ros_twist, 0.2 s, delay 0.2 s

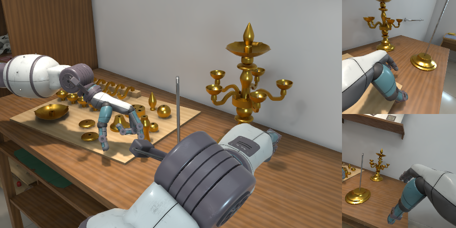R 603 -497 277, 29 43 -86, 88 23 41, 119, tips 21 -14 152, 30 130 154, 6 130 155. L 639 74 68, -17 -55 -82, -94 34 -3, 56, tips 21 -6 153, 21 -110 155, 9 -54 93. Base. Camera 236 -939 664, 44 79 -42, 86 -50 -3

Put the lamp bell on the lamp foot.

right_twist: {linear: {x: 0.000, y: 0.000, z: 0.000}, angular: {x: 0.00, y: 0.00, z: 0.00}}
right_gripper: {position: 0.119}
right_thumb: {thumb_x: 0.000, thumb_y: 0.000, thumb_z: 0.000}
right_index: {index_x: 0.000, index_y: 0.000, index_z: 0.000}
right_middle: {middle_x: 0.000, middle_y: 0.000, middle_z: 0.000}
left_twist: {linear: {x: -0.004, y: 0.018, z: 0.042}, angular: {x: 0.02, y: 0.01, z: -0.06}}
left_gripper: {position: 0.056}
left_thumb: {thumb_x: 0.000, thumb_y: 0.000, thumb_z: 0.000}
left_index: {index_x: 0.000, index_y: 0.000, index_z: 0.000}
left_middle: {middle_x: 0.000, middle_y: 0.000, middle_z: 0.000}
cmd_vel: {linear: {x: 0.000, y: 0.000}, angular: {z: 0.00}}
